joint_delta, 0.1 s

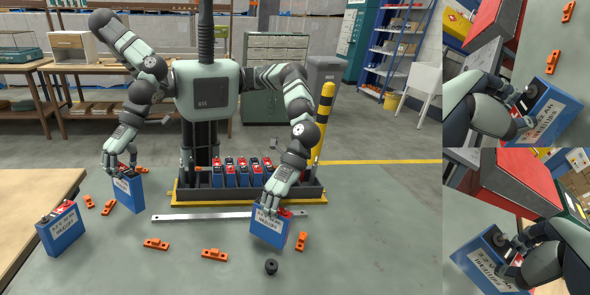R joints 149 28 28 108 67 -5 22, 514 -333 212, 2 0 -100, 61 -79 1, 24, tips 15 21 104, 18 57 105, 4 57 105, -11 56 102. L joints 108 4 48 48 21 -39 -73, 663 12 134, 0 0 -100, -51 86 0, 24, tips 15 -22 104, 17 -59 105, 4 -58 105, -10 -57 101. Torso joints 785. Base. Camera 1096 -266 572, -84 27 -47, 30 95 2

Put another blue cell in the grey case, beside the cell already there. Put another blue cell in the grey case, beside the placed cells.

R539496554519476478418485t502536484i499479492m500489496r500494498 L521499502501509485506485t501464482i500523492m500511496r500504499 B500500500
